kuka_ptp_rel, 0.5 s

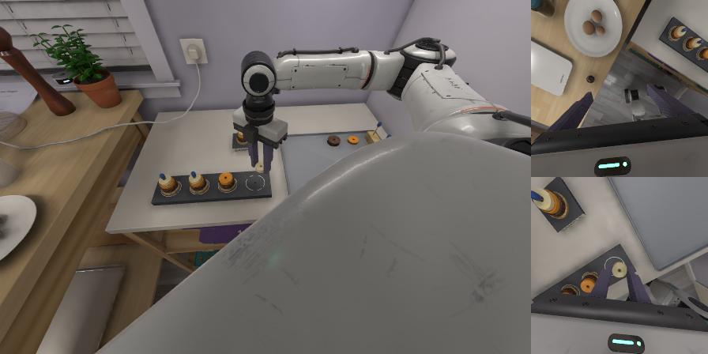R joints 80 63 -83 117 86 -91 131, 401 -280 97, -1 0 -100, -98 -22 1, 34. L joints 132 47 -110 99 119 -98 49, 428 241 317, 0 0 -100, 0 -100 0, 128. Torso joints 335. Base. Head -42 53. Camera 125 -50 516, 45 -40 -80, -67 -74 0

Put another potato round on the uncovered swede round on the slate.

R: PTP_REL {A1 1.52, A2 -17.97, A3 -1.07, A4 -12.84, A5 -0.94, A6 -0.98, A7 5.04}
R: GRIP(32.2)
L: PTP_REL {A1 -0.08, A2 0.01, A3 -0.04, A4 0.12, A5 -0.07, A6 0.13, A7 0.07}
SET_torso({t1 1.1})
